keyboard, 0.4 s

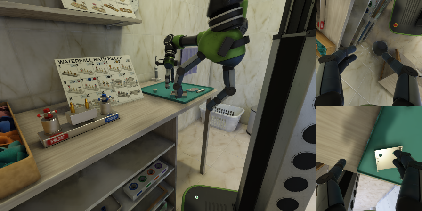R 60 208 902, -1 100 1, 25 -1 97, 112, tips 0 -65 146, 12 64 147, -12 64 147. L 84 112 332, -37 93 9, 90 38 -20, 60, tips 0 39 145, 12 -38 146, -12 -38 146. Base. Camera 314, -1 36 93, 100 2 0

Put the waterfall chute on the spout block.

R> d43 f26 w40 i1 q3
